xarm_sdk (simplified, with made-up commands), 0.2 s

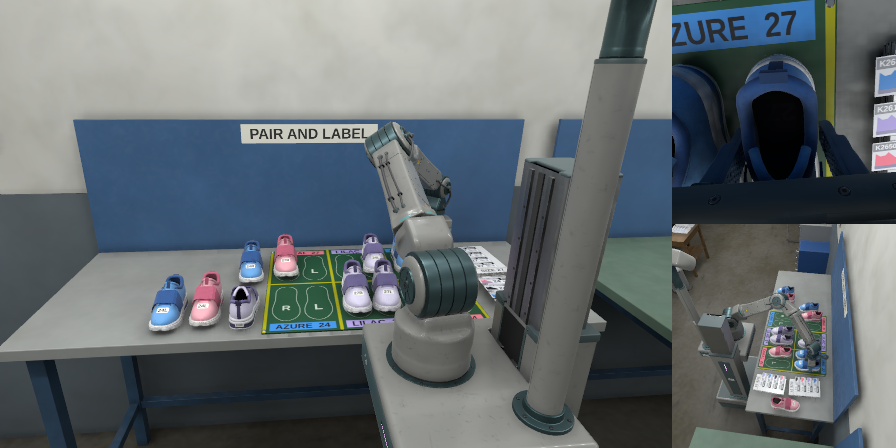R -120 -577 35, 0 -1 -100, -100 0 0, 64. Base. Camera 304 646 585, -9 -94 -34, -100 9 1
arm.set_servo_cartesian([-120.3, -576.9, 35.5, -179.8, -0.5, -90.1])
arm.set_gripper_position(496)
base.move(0.0, 0.0, 0.0)

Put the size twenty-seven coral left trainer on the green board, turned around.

arm.set_servo_cartesian([-120.4, -577.0, 56.8, -179.8, -0.5, -90.1])
